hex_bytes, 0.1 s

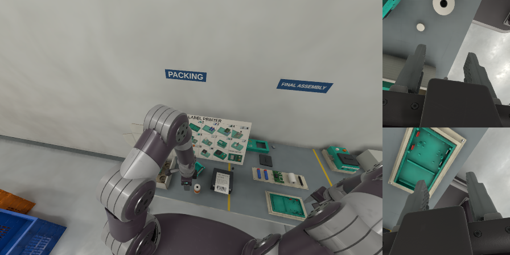R 563 714 196, 5 100 3, 49 0 -87, 54. L -20 725 317, 0 100 1, -7 1 -100, 55. Base. Camera 869, 0 71 71, 100 0 0

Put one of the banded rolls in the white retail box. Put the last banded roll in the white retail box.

8ED8A88467FD8498596C98727F38358007FD858696800800800
